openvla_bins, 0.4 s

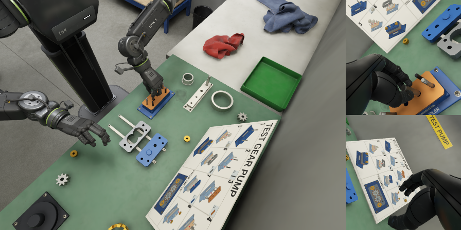R -227 84 538, 45 78 42, 84 -22 -50, 48, tips 12 9 104, 20 70 105, 5 70 105, -9 34 56, -18 33 50. L -84 -90 723, -6 44 90, -79 -57 22, 6, tips 13 -28 104, 20 -46 105, 5 -48 105, -9 -34 53, -18 -33 48. Base. Camera 690, 4 -47 -88

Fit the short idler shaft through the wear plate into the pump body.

128 128 128 128 128 128 151 128 128 128 128 128 128 128 128 128 128 128 128 128 128 128 128 131 133 128 128 128 0 128 128 128 128 128 128 128 128 128 128 128 128 128 128 128 128 128 128
